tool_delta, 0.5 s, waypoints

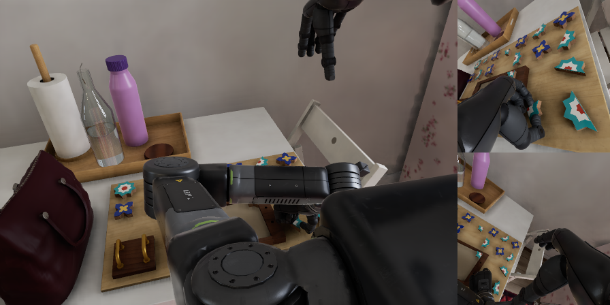R 140 212 570, 0 100 0, -15 0 99, 96, tips 15 -12 123, 21 106 124, 4 106 125, -13 107 122, -28 104 102. L 124 603 554, 0 100 0, 65 0 -76, 8, tips 18 -30 106, 18 -62 108, 6 -44 69, -10 -40 61, -21 -40 56. Base. Camera 621, -3 57 82, 100 6 0

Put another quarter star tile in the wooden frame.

R500500500 L463458465500500514492t500497498i501505498m500500495r500499496l500499497 B500500500
